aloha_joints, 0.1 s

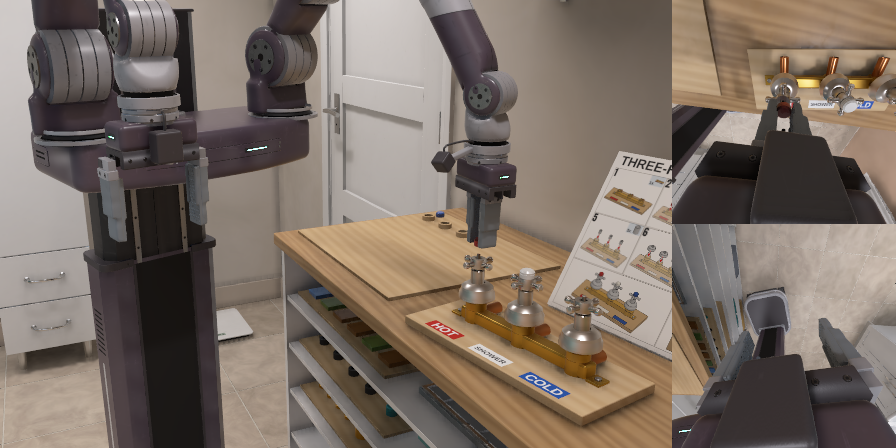R joints 3 2 35 112 0 31 -3, 358 -207 260, 0 0 -100, 0 -100 0, 94. L joints 13 32 34 83 -1 31 59, 461 284 161, -1 0 -100, 95 -31 -1, 21. Torso joints 858. Base. Camera 1103 -542 491, -74 61 -29, 64 77 -1
[0.232, 0.552, 0.596, 1.452, -0.010, 0.547, 1.034, 0.22, 0.060, 0.029, 0.607, 1.957, -0.001, 0.549, -0.059, 1.00, 0.858, 0.000, 0.000, 0.000]

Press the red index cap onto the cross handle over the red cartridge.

[0.231, 0.555, 0.598, 1.451, -0.011, 0.542, 1.036, 0.00, 0.060, 0.029, 0.607, 1.957, -0.001, 0.549, -0.059, 1.00, 0.858, 0.000, 0.000, 0.000]
